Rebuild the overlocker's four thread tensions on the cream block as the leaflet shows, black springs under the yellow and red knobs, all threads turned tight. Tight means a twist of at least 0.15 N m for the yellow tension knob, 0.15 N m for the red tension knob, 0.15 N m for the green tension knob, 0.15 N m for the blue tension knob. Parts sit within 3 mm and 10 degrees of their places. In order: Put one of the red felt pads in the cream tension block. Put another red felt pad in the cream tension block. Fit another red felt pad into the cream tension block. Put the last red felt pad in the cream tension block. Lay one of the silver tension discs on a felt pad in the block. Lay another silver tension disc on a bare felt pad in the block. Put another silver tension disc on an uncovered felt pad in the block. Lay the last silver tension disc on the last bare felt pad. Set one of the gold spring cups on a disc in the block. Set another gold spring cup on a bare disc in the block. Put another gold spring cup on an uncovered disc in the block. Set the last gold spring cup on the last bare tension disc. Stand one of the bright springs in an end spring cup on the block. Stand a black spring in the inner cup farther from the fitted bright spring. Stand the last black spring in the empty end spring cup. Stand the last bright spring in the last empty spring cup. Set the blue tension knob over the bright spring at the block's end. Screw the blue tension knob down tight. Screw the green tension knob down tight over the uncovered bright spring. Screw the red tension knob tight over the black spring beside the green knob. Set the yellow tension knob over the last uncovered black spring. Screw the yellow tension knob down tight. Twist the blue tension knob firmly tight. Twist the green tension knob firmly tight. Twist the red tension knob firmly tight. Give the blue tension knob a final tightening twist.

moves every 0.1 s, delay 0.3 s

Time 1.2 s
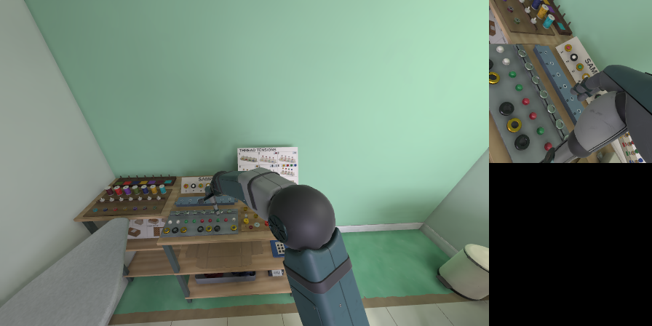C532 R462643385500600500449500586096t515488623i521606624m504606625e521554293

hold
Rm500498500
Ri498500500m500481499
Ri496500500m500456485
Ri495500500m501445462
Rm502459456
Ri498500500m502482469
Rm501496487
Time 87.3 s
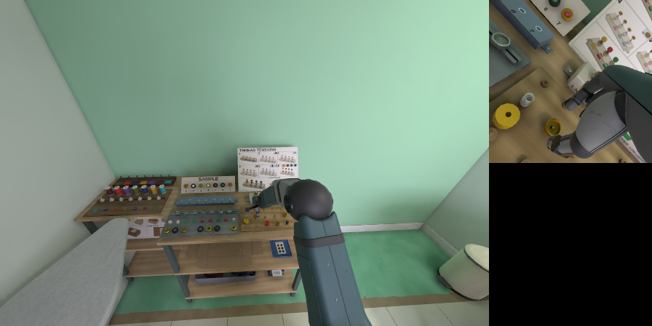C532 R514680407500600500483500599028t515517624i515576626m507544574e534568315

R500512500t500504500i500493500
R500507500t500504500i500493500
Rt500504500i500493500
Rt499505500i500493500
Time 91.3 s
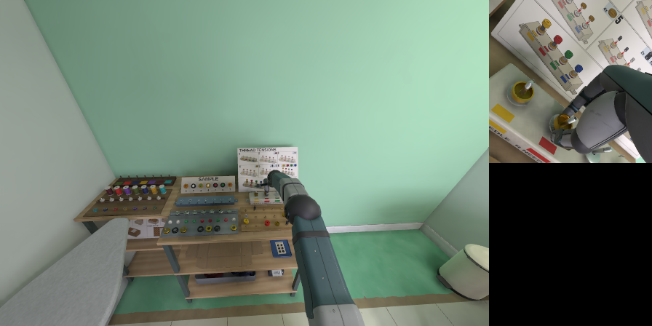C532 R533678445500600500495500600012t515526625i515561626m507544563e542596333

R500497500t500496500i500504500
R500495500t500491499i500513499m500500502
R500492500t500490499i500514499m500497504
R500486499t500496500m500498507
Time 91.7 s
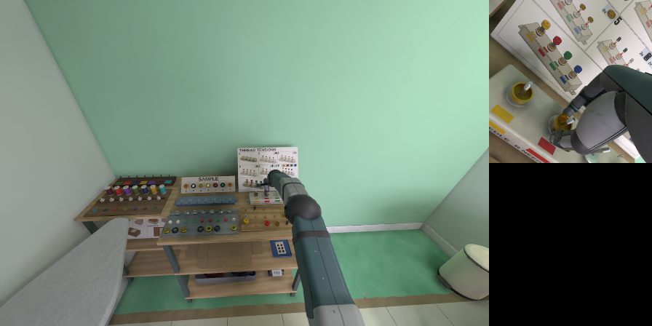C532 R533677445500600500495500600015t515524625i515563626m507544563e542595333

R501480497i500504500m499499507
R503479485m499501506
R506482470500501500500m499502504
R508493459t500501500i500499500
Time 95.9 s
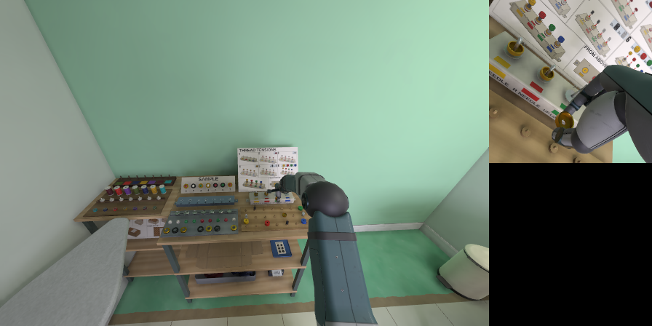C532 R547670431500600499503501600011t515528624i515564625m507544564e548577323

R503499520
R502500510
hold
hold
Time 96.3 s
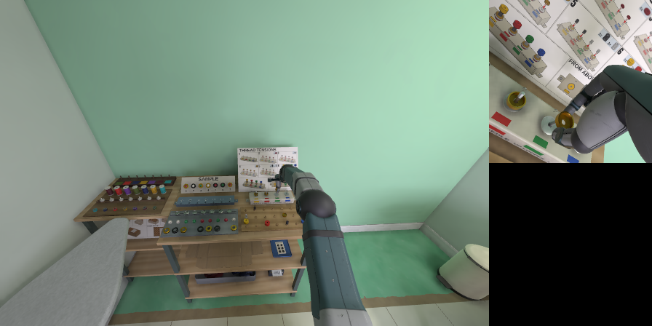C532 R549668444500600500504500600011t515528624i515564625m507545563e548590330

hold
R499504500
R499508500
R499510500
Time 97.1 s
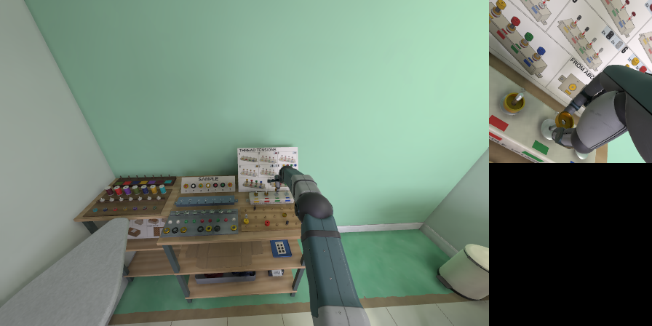C532 R549671445500600500504500600011t515528624i515564625m507545563e548592332

R500511500
R500506500
hold
hold
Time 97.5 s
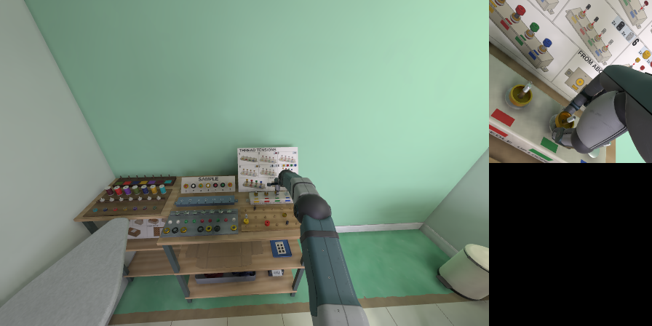C532 R549677445500600500504500600011t515528624i515564625m507545563e548595333

R500500500t501504499i501496499
R500499500t501500500i500499500
R500498500t500498500i500502500
R500496500t500496500i500504500
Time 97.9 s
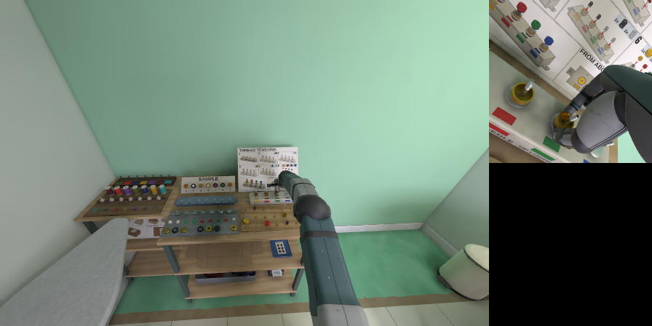C532 R549678445500600500504500600011t515528624i515564625m507545563e548596333

R500495500t500490500i500511500m500500502
R500492500m500499507
R500486500m500498508
R501480498m500499507
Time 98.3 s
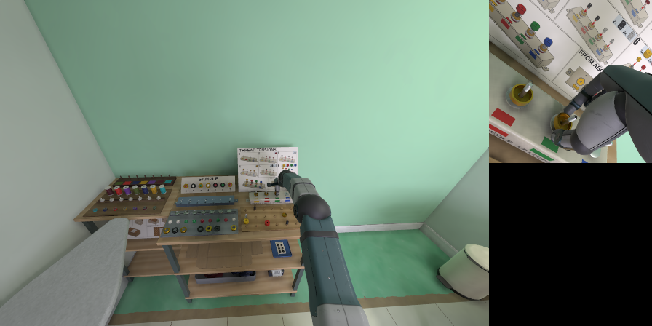C532 R549677445500600500504500600016t515525624i515567625m507545563e548595333

R502476489m500500505
R504478478500501500500
R506493466
R507509458499502500500
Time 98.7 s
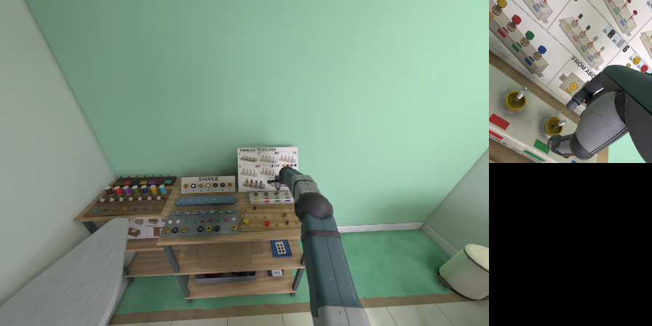C532 R549670444500600501504499600027t515517624i515576625m507543572e548592331

R508518456
R508521457499502500500
R507520461
R506518467499501500500
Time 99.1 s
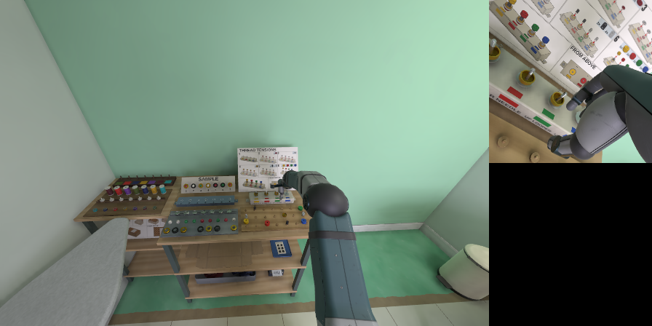C532 R552671426500600501506499600028t515517624i515576625m507544574e550574321

R505514475499501500500
R504509482
R502505491500501500500
hold
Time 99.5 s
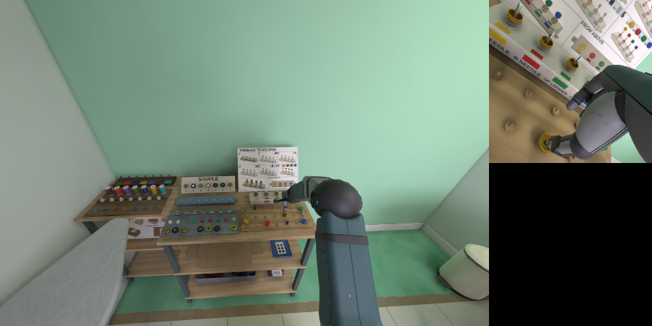C532 R555678412500600500509500600028t515517624i515576625m507544574e551568316

hold
hold
R501508500t500505500i500495500
R501516500
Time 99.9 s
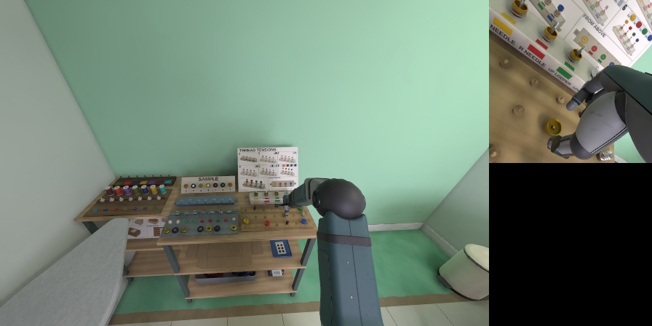C532 R555680409500600500509500600028t515517624i515576625m507544574e551567315

R501517501i500495500
R500513500t500504500i500495500
R500506499i500495500
R500502499t500503500i500495500
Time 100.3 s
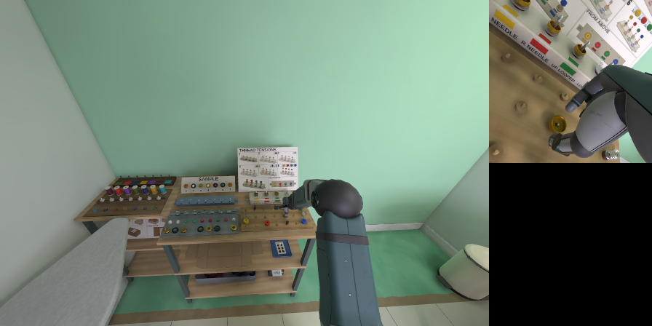C532 R556685409500600500509500600021t515521624i515572625m507544574e551570318

Rt500503500i500495500
Rt500503500i500495500
Rt499504500i500495500
R500500500i500499500
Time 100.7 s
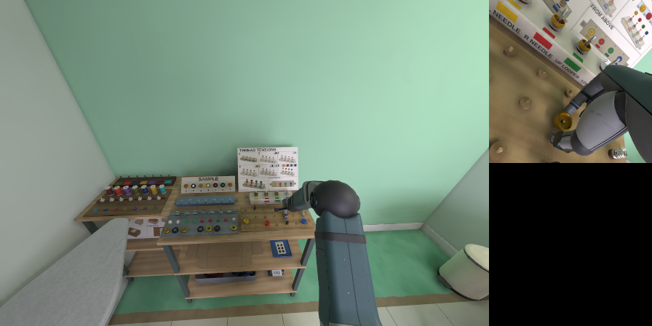C532 R556687409500600500509500600015t516525624i515566626m507544574e551571319

Rt500501500i500497499
Rt501504499i501493498m500500499
Rt501508498i501489497m500500497
hold
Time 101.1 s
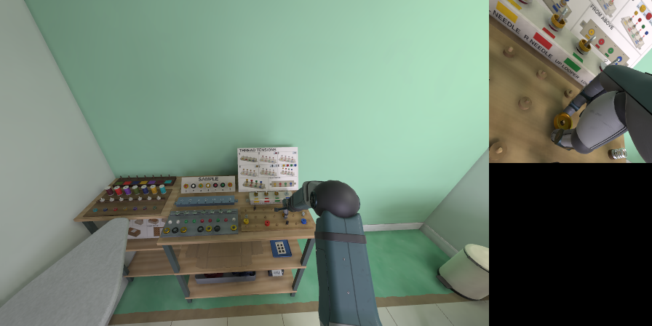C532 R556687409500600500509500600013t515526624i515564626m507544574e551571319

Rm500500497
Rm500500497
Rm500500497
R500499500m500500497
R500494500
R500488501m500500497
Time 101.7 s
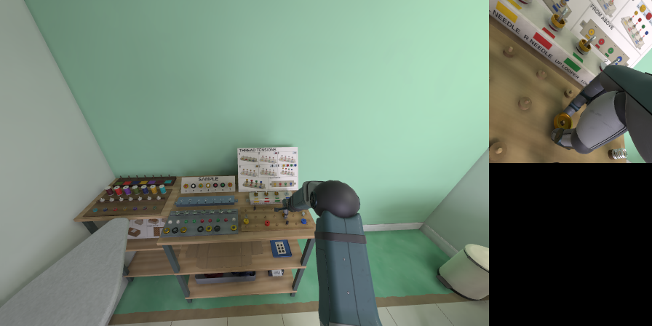C532 R556687409500600500509500600011t515527624i515563625m507544569e551571319

R502480506
R504474514t501509498m500500497
R508474529
R512478541499501500500
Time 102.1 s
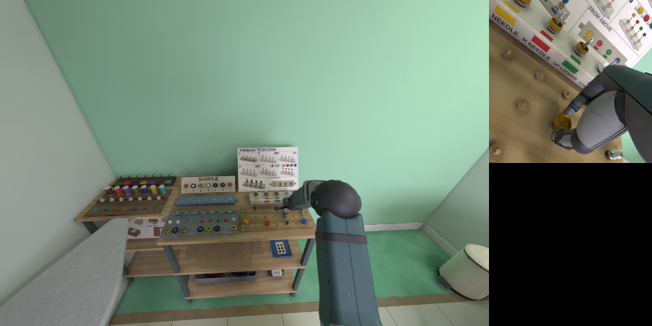C532 R556684410500600500509500600011t515527624i515562625m507544567e551570318

R514483548500502500500m500501498
R513486549
R512488545501501500500
R511491539
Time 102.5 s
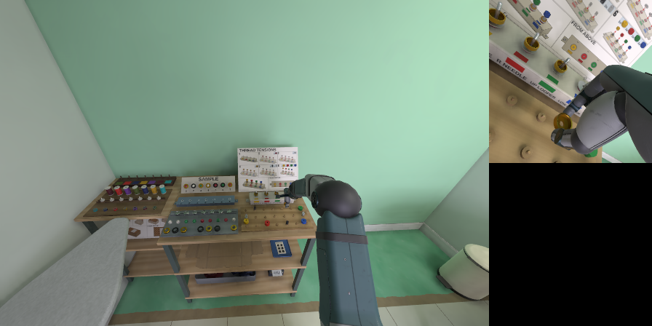C532 R560672424500600499511501599011t515527624i515562625m507544564e553575322

R509495529
R506498519501501500500
R503499510
hold
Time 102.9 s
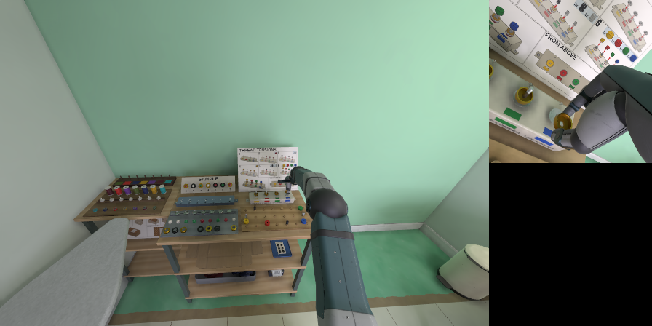C532 R564668441500600499512501599012t515527624i515562625m507545562e554587329

hold
hold
R501503501
R501507502
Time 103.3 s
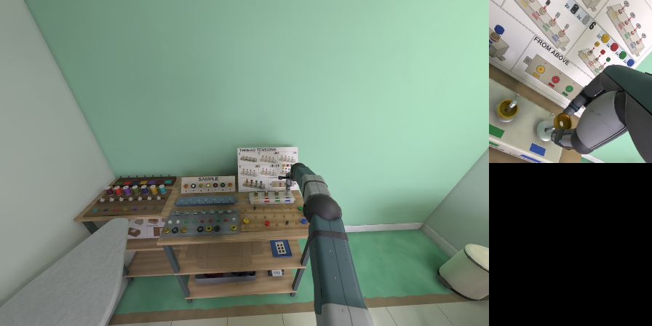C532 R566668446500600500513500599012t515527624i515562625m507545562e555594332

R500509502
R500509500
R500512500
R500518500
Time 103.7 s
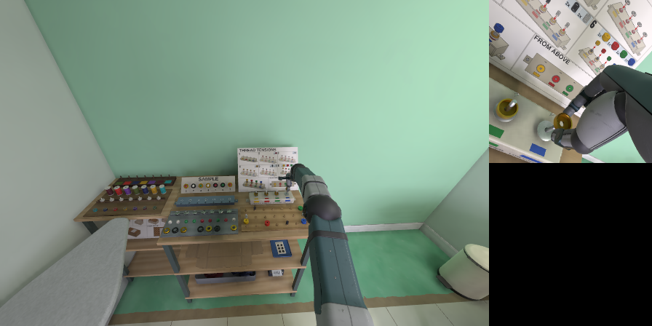C532 R566670447500600500513500599012t515527624i515562625m507545562e555596333

R500515500
R500510500
R500506500
hold
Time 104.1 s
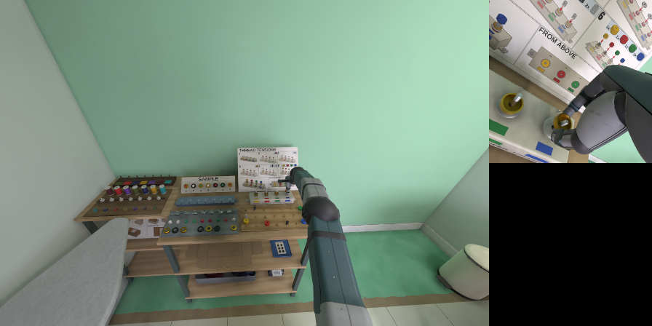C532 R566676447500600500513500599012t515526624i515562625m507545562e555599333

R500500500
hold
Rt501507499i501494499
R500499500t500502500i500498500
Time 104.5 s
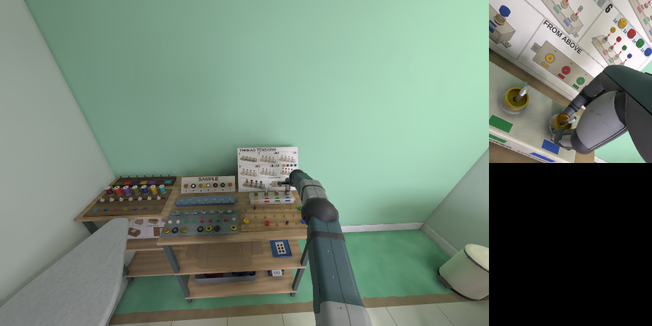C532 R566678447500600500513500599012t515526624i515562625m507545562e555599334

R500498500t500499500i500501500
R500498500t500497500i500503500
R500497500t500495500i500505500
R500495500
R500493500t500499500i500505500m500499504
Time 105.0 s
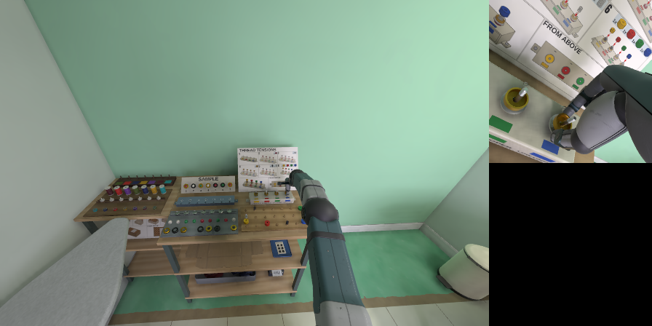C532 R566678447500600500513500599014t515525625i515563626m507545562e555599334

R501487500t500502500m500498507
R502481497m499499509
R507483485500501500500
R513490472500502500500m499500505
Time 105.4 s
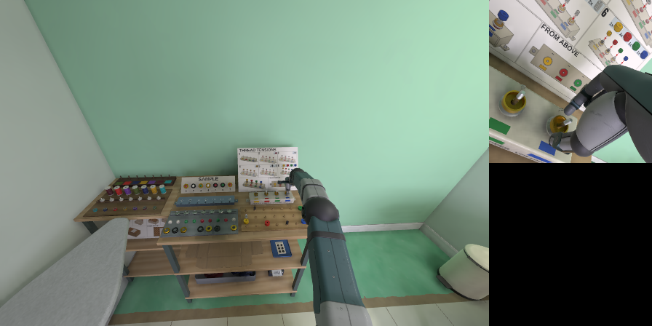C532 R566675447500600500513500599020t515521625i515568626m507545563e555598333

R517500463500503500500m500500502
R519510460500504500500m500500502
R520515459499505500500
R520516460499504500500
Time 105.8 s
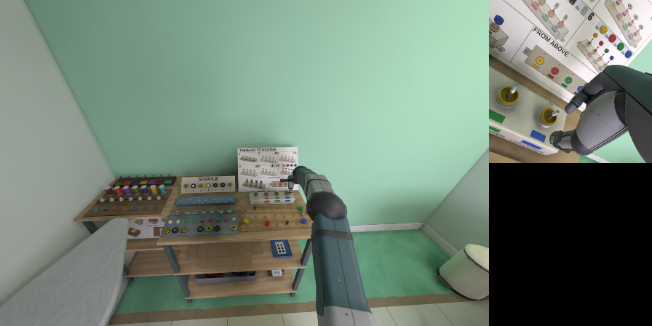C532 R570669439500600501515499599018t515523625i515570626m506543573e557583326

R518515463499504500500
R516513468499504500500
R513510476499503500500
R509507484500502500500
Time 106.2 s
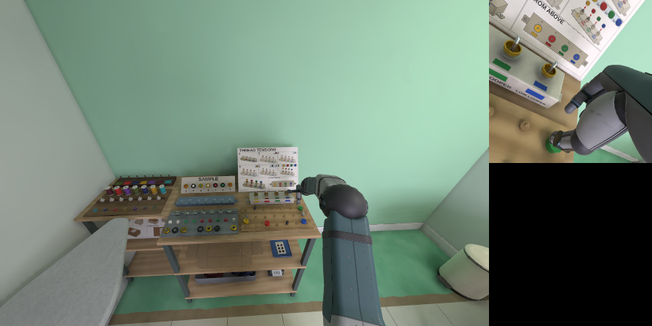C532 R578675421500600501521499598018t515523625i515570626m506543574e560573319

R505503492
R502501497
hold
hold
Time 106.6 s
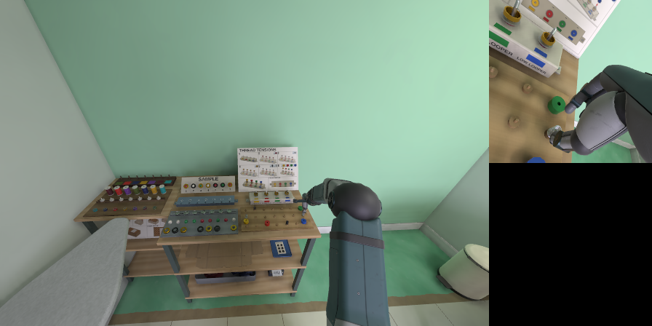C532 R583679412500600501525499597018t515523625i515570626m506543574e562571317

R500506499t500506500i500493500
R500511499
R500512500t500505500i500493500
R500508500t500505500i501493500
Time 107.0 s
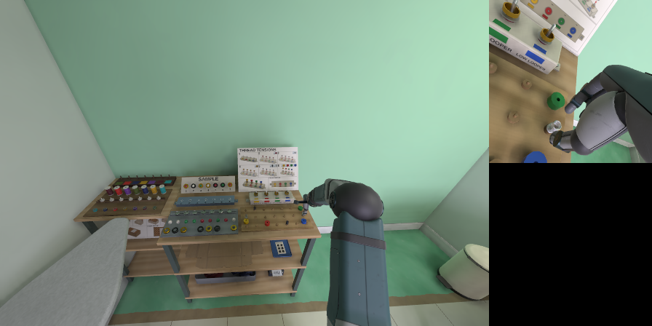C532 R583680411500600500526500597017t515524625i515569626m506543574e562571317

R500504500t500504500i501493500
Rt500504500i501493500
Rt499505500i500493500
Rt500503499i500496498
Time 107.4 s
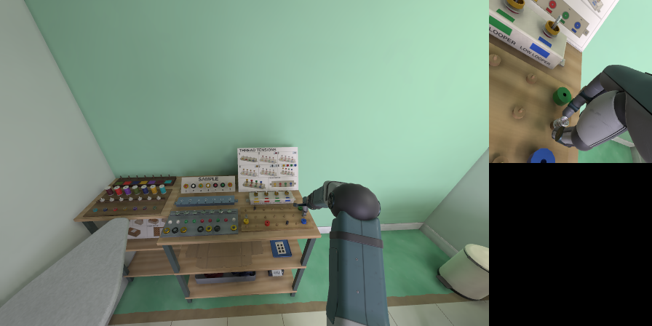C532 R583684411500600500526500597005t516531625i516560626m506543574e563573318

Rt500507498i501492497m500500498
Rt501509497i501491496m500500497
Rt501510497i501491497m500500497
R500495500m500500497
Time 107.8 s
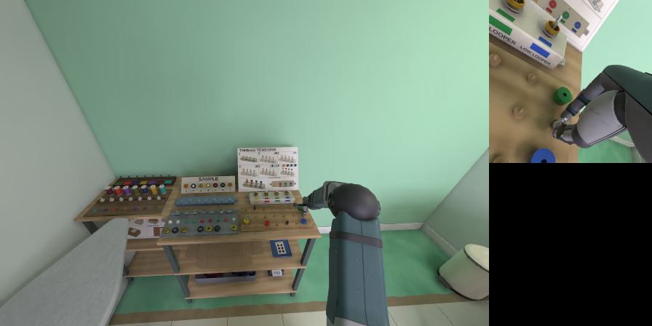C532 R583684411500600500526500597003t515532625i516557626m506543574e563573318

R500488501m500500497
R497481507t501508498m500500497
R492477516500498500500t501505499i501494498m500500497
R486478529499496500500
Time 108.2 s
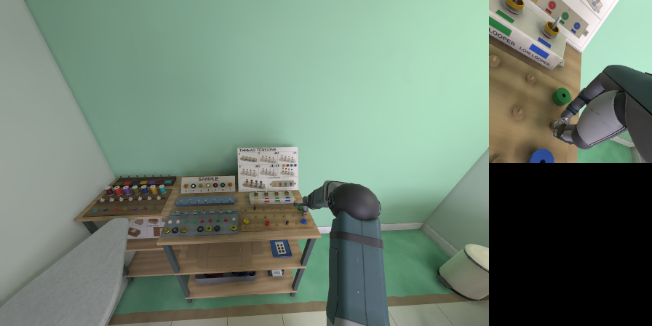C532 R583683411500600500526500597002t515533624i516557626m506543570e562573318

R481481540499495500500
R478484546500495500500i501495499
R477487545501495500500
R479489541501496500500
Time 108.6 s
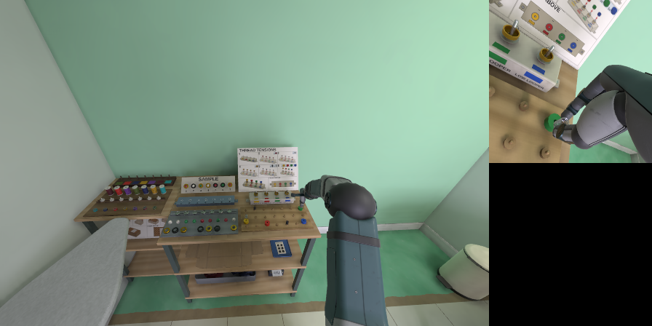C532 R577672423500600499520501598003t516532625i516557626m506544567e560575320

R482491536501497500500t500507498i501493497
R486493528501498500500i501492497m500501500
R490495519501498500500m500501499
R494496510t500508498
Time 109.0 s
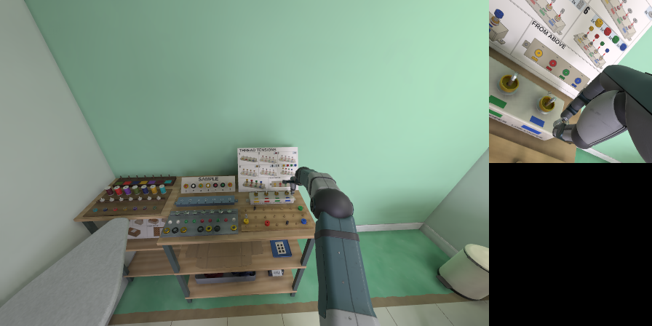C532 R569668439500600499515501599003t516532625i516557626m506543567e557584327

Rm500500499
hold
hold
R500503500i501492498m500500499
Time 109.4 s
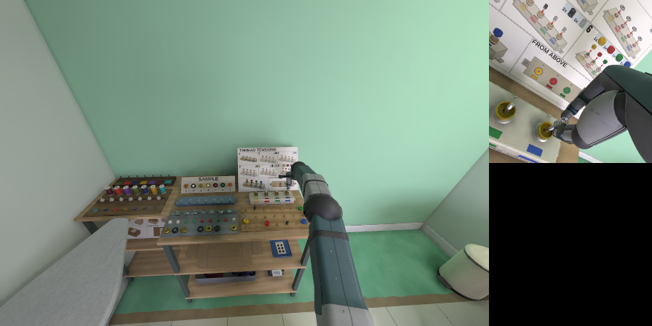C532 R566666446500600500512500599003t516533625i516557626m506544566e555594332

R500505500
R500507500t500508498m500500498
R501509500i502491497
R501512500t500509498
R500513500
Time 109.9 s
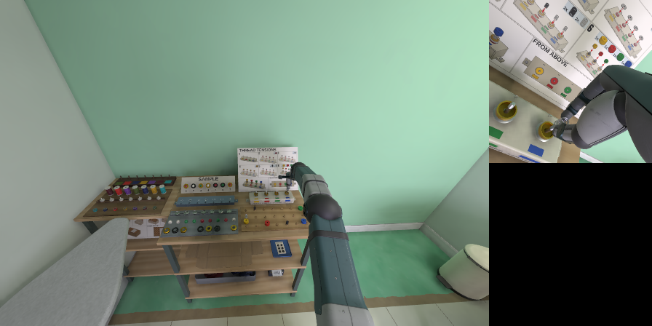C532 R566667446500600500513500599003t516533625i516557626m506544565e555594332

R500512500
R500510500t500509497
R500506500
hold
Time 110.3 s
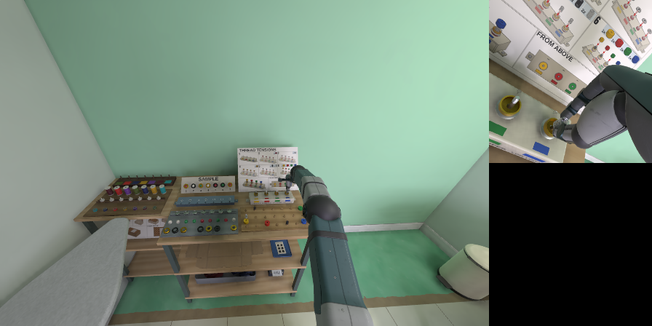C532 R566672446500600500513500599003t515533625i517556626m506544564e555596332

hold
hold
R500499500t500507499i500493498m500501499
R500498500t500502499i500498499m500500499
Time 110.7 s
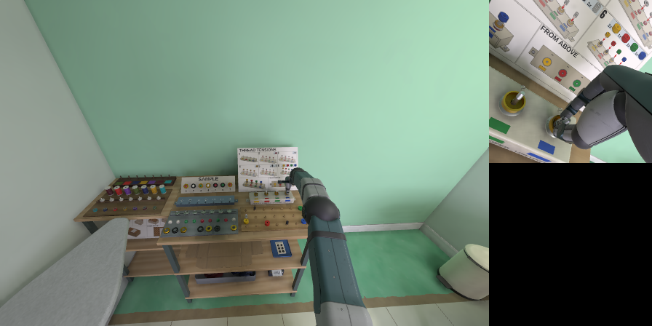C532 R566675446500600500513500599003t515533624i517557626m506544564e555597333

R500497500t500499500i500501500m500499500
R500497500t500497500i500503500m500499501
R500496500t500495500i500505500
R500493499t500488500i499515499m500501504
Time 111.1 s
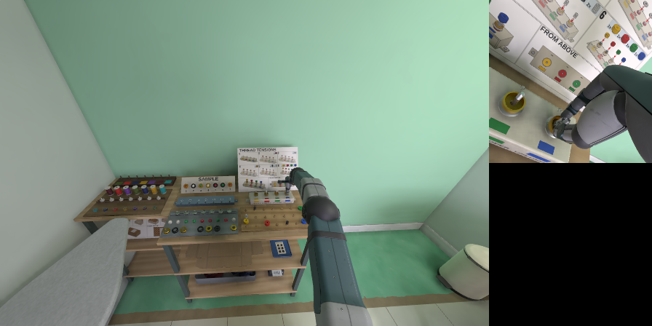C532 R566674446500600500513500599004t515532625i516557626m506545563e555597333

R500486499t500492500i499512500m500500504
R500482495t500497500i499507500
R497486482i500501500m500500506
R494494467m500500502
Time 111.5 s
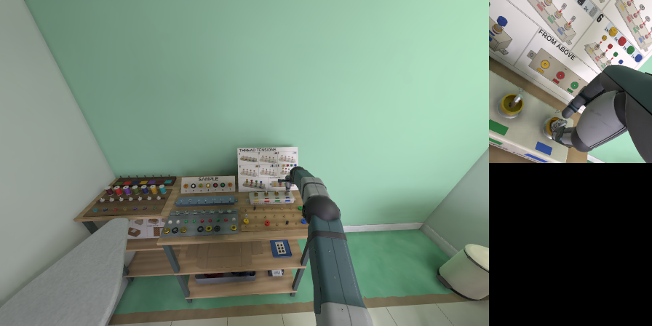C532 R566672446500600500513500599017t515524625i516567626m506544566e555595332

R492502458m500500502
R491510455m500500502
R491514455499499500500
R491515454m500500502
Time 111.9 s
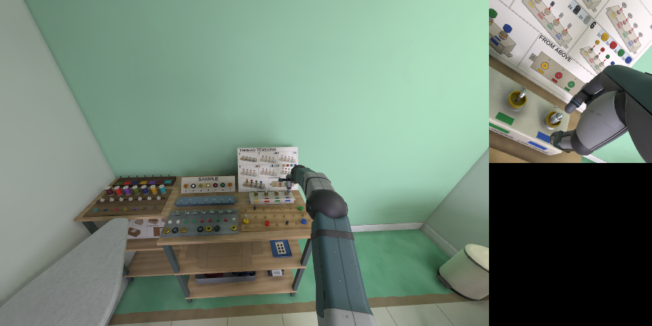C532 R564667436500600501512499599019t515523625i516571626m506544571e554579324

R491515454m500500502
R491515455
R492514459
R493512465499499500500
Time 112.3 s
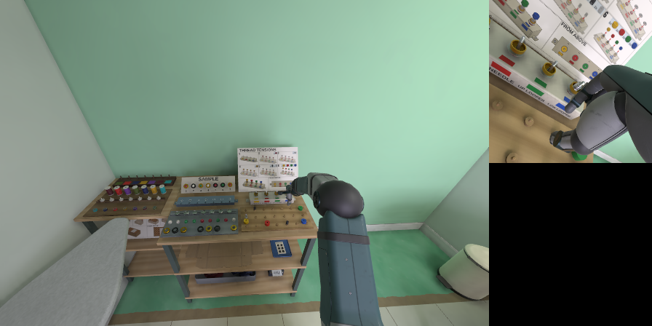C532 R560673416500600501512499599019t515523625i516571626m506544573e552567315

R495509473
R496506482
R498503491
hold
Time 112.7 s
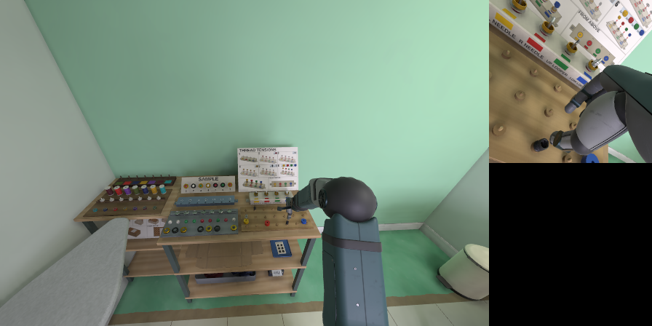C532 R557678399500600501511499599019t515523625i516571626m506544574e551561309

hold
R500500500
R500501500t500506500i500494500
R500505499
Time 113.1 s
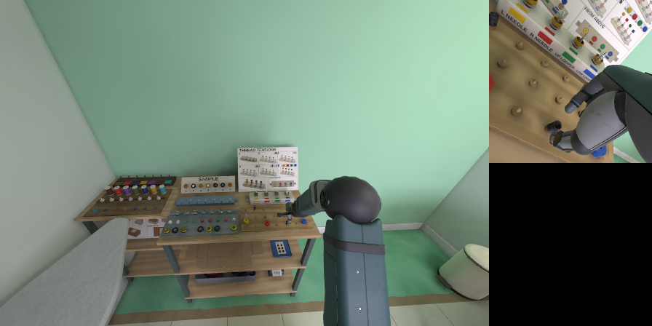C532 R557680396500600500511500599019t515523625i516571626m506544574e551561309

R500510499t500506500i500494500
R500511500t500505500i500494500
R500508500t500505500i500494500
R500504500t500505500i500493500
Rt500505500i501493500
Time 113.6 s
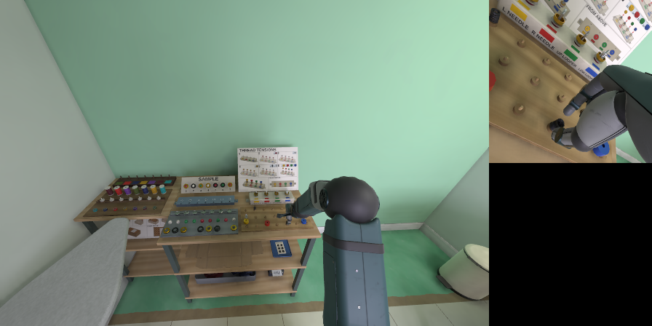C532 R557683395500600500511500599010t515529625i516565626m506544574e551562310

Rt500501499i501496499
Rt500505498i501494498
Rt501509497i501491497m500500497
Ri501492497
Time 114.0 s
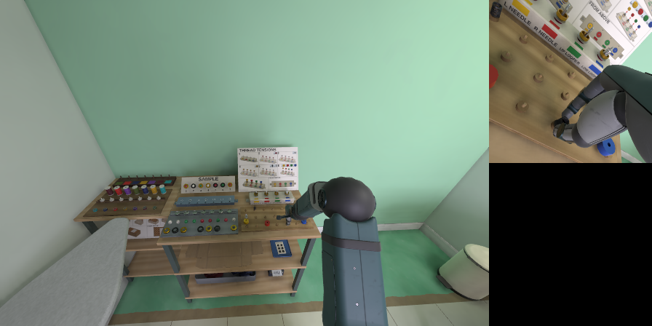C532 R557684395500600500511500599003t515533625i516559627m506544574e551563311

Rm500500497
R500495500m500500497
R500489501m500500497
R498483505
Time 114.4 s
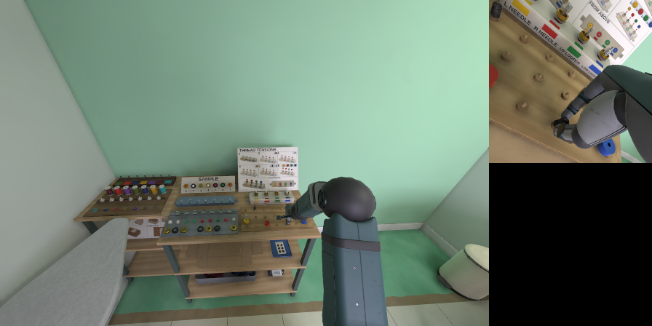C532 R557684395500600500511500599002t515534624i516557626m506544571e551563311

R494479513500499500500m500500497
R488481525499497500500
R484484535500496500500
R481488540500496500500m500500497
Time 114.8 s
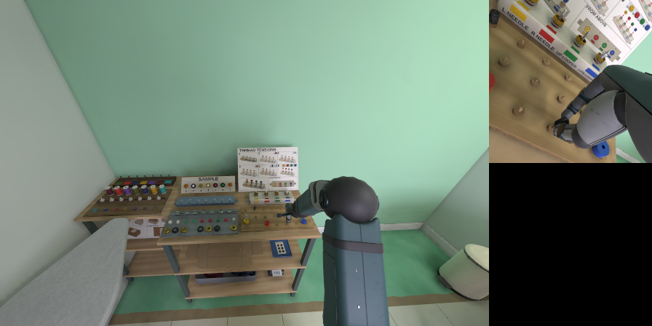C532 R556680396500600500511500599002t515534624i516557625m507544569e551561309

R480490541500496500500
R480492541501496500500
R479492541501496500500m500501498
R480492541501497500500
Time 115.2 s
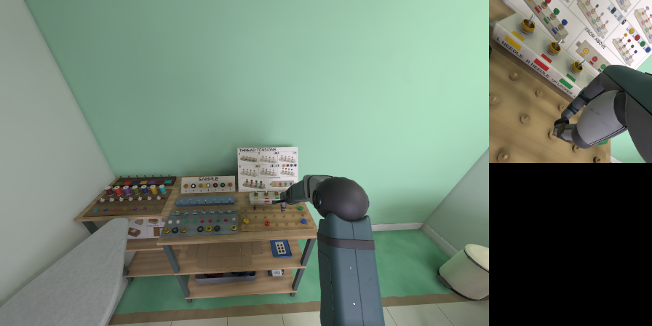C532 R549672412500600499505501600002t515534624i516557625m507544565e548567315

R480493540501497500500
R482493537501497500500
R484494532
R488495524501499500500
